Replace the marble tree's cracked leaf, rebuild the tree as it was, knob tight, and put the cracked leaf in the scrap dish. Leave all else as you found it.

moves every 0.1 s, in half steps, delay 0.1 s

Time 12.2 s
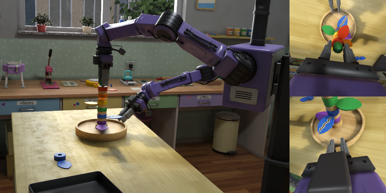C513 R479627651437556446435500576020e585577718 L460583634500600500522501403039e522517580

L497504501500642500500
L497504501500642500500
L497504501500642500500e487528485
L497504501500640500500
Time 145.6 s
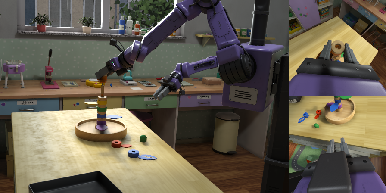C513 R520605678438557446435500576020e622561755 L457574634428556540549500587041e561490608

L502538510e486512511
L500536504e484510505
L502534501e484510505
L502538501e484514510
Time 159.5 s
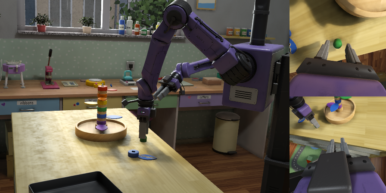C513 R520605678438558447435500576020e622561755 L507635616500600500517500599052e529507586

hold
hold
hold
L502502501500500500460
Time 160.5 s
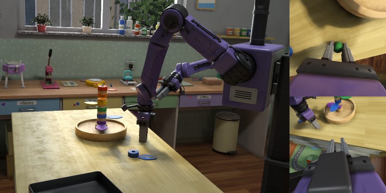C513 R520605678438557447435500576020e622561755 L507638616500600500517500598029e528508587

R471510481 L500464500500496500500
R443518463 L500426500500486500500
R417526446e413522455 L497394501500472500500
R397530434 L487372505500460500500
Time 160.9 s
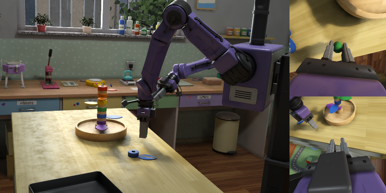C513 R513607674438557446434500575020e613562752 L507629616499600500511500599029e533502582

R387534426 L473366509498454499500
R383534425 L455366518499450497500
R383538425e399528401 L441370525499448497500
R389544427e412536394 L428374529501448498500
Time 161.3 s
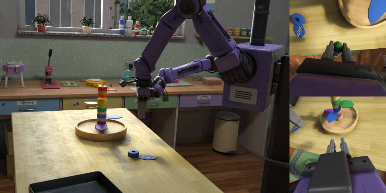C513 R494613661439558446434500575020e595566738 L501607618500600500484500599029e543493576

R399550433 L420380532500448500500
R424550447 L412390535500448500500
R448542461 L405402538500448500500
R472528480 L397416541500448500500
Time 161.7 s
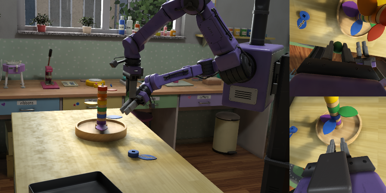C513 R480620652439558446434500575020e585572722 L487588623500600500456500590029e545491580

L391428544500448500500
L384442545500450500500
L385456544499452502500
L402472536501462503500
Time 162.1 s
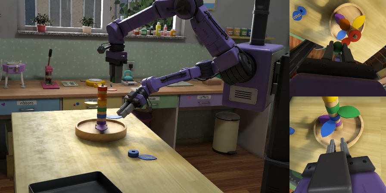C513 R479622651438557446435500576020e584573720 L469577630501600500432501573029e537498590

L426484528501468503500
R500502500 L458494517501462503500
L481498506499448502500
L495500502500422500500
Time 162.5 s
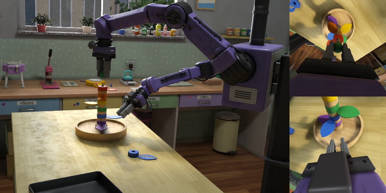C513 R478622651438558447435500576020e584573720 L459575634500600500418500557029e533505596

L500500500500398500500
L500502500500380500500
L500504500500372500500
L501502498500370500500
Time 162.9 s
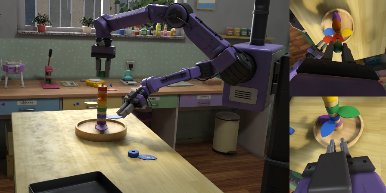C513 R478622651438558446435500576020e584573720 L459574634500600500400500498029e534505600

L501502498500370500500
L502502501500370500500e515502534
L500502500500370500500
L500502500500370500500
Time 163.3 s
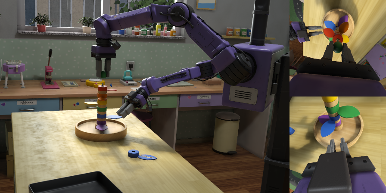C513 R478622651438558446435500576020e584573720 L459575634500600500427500432029e536505605

L500502500500370500500
L500502500500370500500
L501502498500370500500
L502502501500370500500
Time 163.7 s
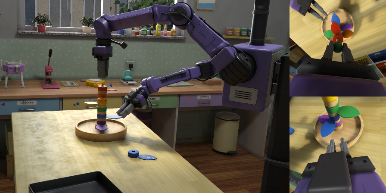C513 R478622651438558447435500576020e584573720 L459574634500600500492500400029e538506609

L502502501500374500500
L500502500500392500500
L500502500500414500500
L500502500500446500500
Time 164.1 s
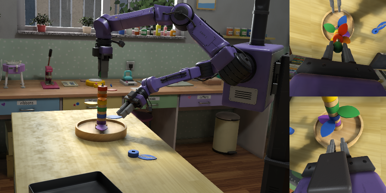C513 R478622651438557446435500576020e584573720 L459575634500600500553500415029e539507611

hold
hold
hold
hold
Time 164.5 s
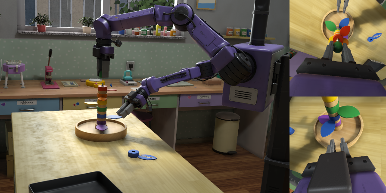C513 R478622651438557446435500576020e584573720 L459575634500600500563500422029e539507612

R500514500 L503518499
R502526501 L503532499
R502536501 L503542499e500510513
R500536500 L500540500
R498532499 L500532500
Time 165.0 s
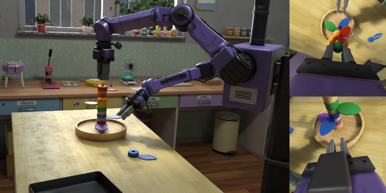C513 R479626651438558446435500576020e584575719 L459579634500600500563500422029e539509613

R497526496 L500522500
hold
L500508500500502500500
L500508500500520500500
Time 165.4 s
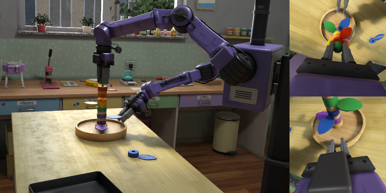C513 R478627650437556446435500576020e584577718 L459582634500600500563500422029e538509614

L500508500500544500500
L500508500501580498500
L500508500501608498500
L500508500501626498500
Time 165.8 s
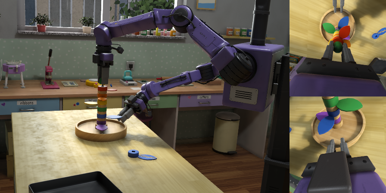C513 R478627650437556446435500576020e584577718 L459582634500600500540500408029e538509612

L500508500501634498500
L500508500501636498500
L500508500500636500500e494492477
L500508500501636498500e494494477
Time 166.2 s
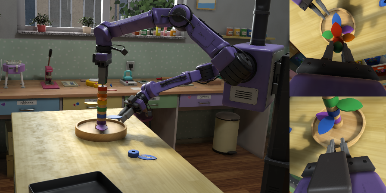C513 R478627650437556446435500576020e584577718 L459582634499600500468500405029e536507608

L500508500501636498500
L500508500499638497500
L500508500498638499500
L500508500500638500500
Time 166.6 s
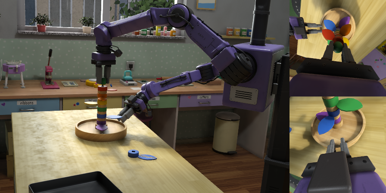C513 R478627650437556446435500576020e584577718 L459582634499600500411500454029e535507604

L500508500500636500500
L500508500498636499500
L500508500498636499500
L500508500498636499500
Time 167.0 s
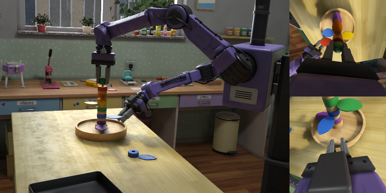C513 R478627650437556446435500576020e584577718 L459582634500600500404500528029e532507598

L500508500500636500500
L500508500500636500500
L500508500500638500500
L500508500500638500500
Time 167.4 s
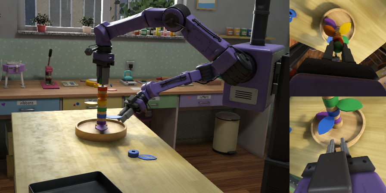C513 R478627650437556446435500576020e584577718 L459582634499600500450500586029e529508592

L499508502500634500500
L500508500501616498500
L500508500501590498500
L500508500500556500500
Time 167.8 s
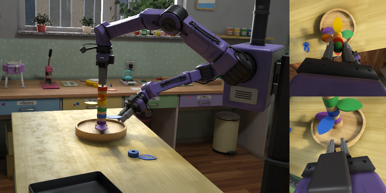C513 R478627650437556446435500576020e584577718 L459582634499600500519500598029e527511588

hold
hold
L500508500499504497500
hold
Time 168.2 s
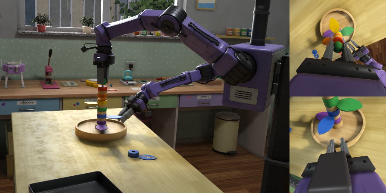C513 R478627650437556446435500576020e584577718 L459582634499600500535500594029e526511587

hold
hold
hold
L500506500500500500510
L500504500500496500500
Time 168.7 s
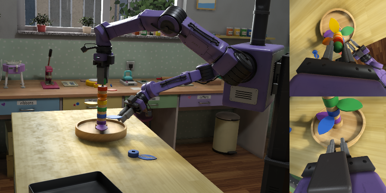C513 R478627650437556446435500576020e584577718 L459582634500600500536500593032e526511587

L498502499500478500500
L496502498501452498500
L497504501501418498500
L496504503500388500500
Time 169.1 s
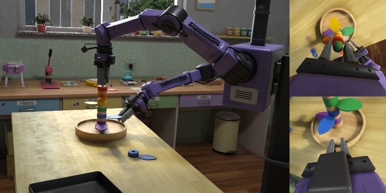C513 R478627650437556446435500576020e584577718 L460582634500600500522500598039e527510588

L496504503500370500500
L497504501498360499500e520486541
L496504500501358498500
L496504500500358500500
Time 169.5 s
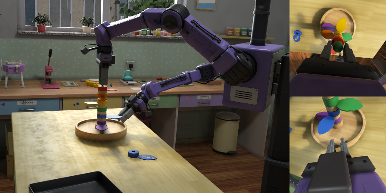C513 R478627650437556446435500576020e584577718 L460582634500600500452500588039e530508594

L496504500500360500500
L497504501498360499500
L497504501501358498500
L497504501500358500500
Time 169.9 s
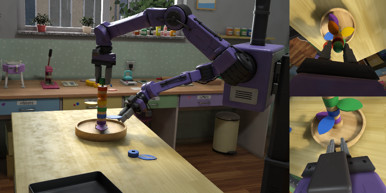C513 R478627650437556446435500576020e584577718 L460582634500600500404500527039e533507599

L496506500500358500500
L496506500500360500500
L496506500501360498500
L497504501501358498500
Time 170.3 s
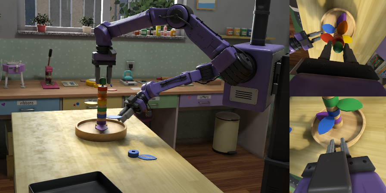C513 R478627650437556446435500576020e584577718 L459582634499600500414500450039e535507604

L497504501501358498500e515506534
L497504501498358499500
L497504501498360499500
L497504501500360500500
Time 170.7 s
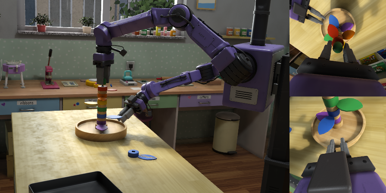C513 R478627650437556446435500576020e584577718 L460582634500600500476500403039e537508610

L496506500500358500500
L496506500500358500500
L496506500500358500500
L497504501500358500500
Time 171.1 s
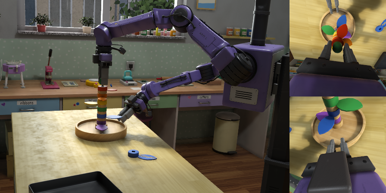C513 R478627650437556446435500576020e584577718 L460582634500600500553500415039e538510613

L497504501500358500500
L497504501500358500500e507510521
L496506500500358500500
L496506500500362500500
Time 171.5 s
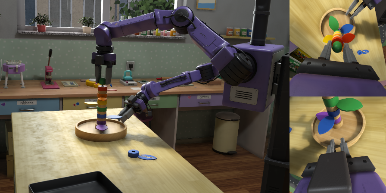C513 R478627650437556446435500576020e584577718 L460582634500600500598500479039e539511617

L496504500500382500500
L497504501500406500500
L497504501500442500500
L497506501500474500461
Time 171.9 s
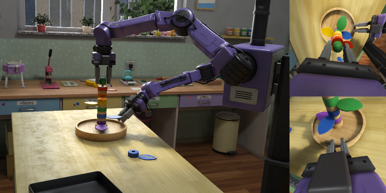C513 R478627650437556446435500576020e584577718 L459582634500600500590500543039e540512618

L496506500500512500500
L496506500500546500500e500498500
L499506502501584498500
L499506502501614498500
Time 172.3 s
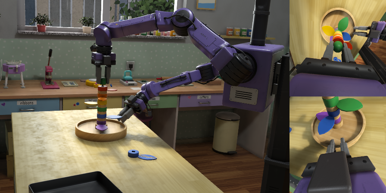C513 R478627650437556446435500576020e584577718 L459582634499600500593501537029e540512618

L499506502501632498500
L499506502500640500500
L499506502500642500500e495492484
L499506502500644500500
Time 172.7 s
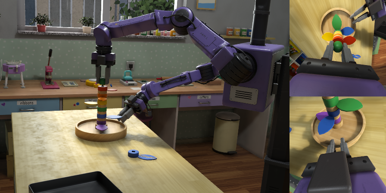C513 R478627650437556446435500576020e584577718 L459582634499600500594501467029e539510615

L499506502500644500500
L499506502500644500500
L499506502500644500500
L500506500500644500500
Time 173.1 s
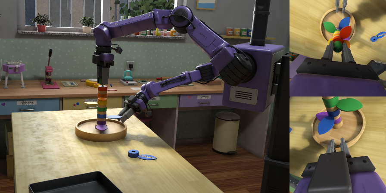C513 R478627650437556446435500576020e584577718 L459582634500600500542500409029e538509612

L500506500500644500500e493490479
L500506500500644500500
L500506500500644500500
L500506500501644498500
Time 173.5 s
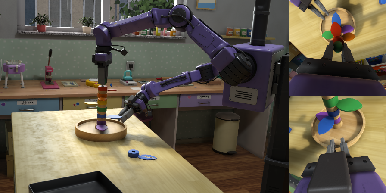C513 R478627650437556446435500576020e584577718 L459582634499600500463500407029e536508608

L500506500501642498500
L500506500501642498500
L500506500500642500500
L500506500500644500500
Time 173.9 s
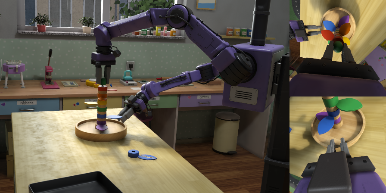C513 R478627650437556446435500576020e584577718 L459582634500600500408500461029e534507603

L500506500498644499500e487500471
L500506500498644499500
L498506499498644499500
L498506499500644500500
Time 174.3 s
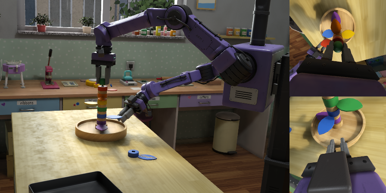C513 R478627650437556446435500576020e584577718 L459582634500600500408500539029e532507598

L498506499500644500500
L498506499500642500500
L498506499500642500500
L498506499500640500500
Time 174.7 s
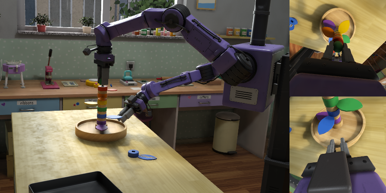C513 R478627650437556446435500576020e584577718 L459582634500600500464500593029e529509592

L498504499500622500500
L497504501498596499500
L497504501498560499500
hold
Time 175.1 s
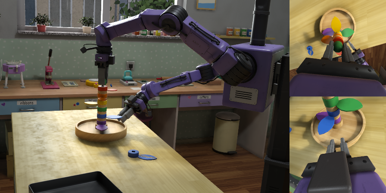C513 R478627650437556446435500576020e584577718 L459582634500600500528500596029e527511587

hold
hold
hold
hold
hold
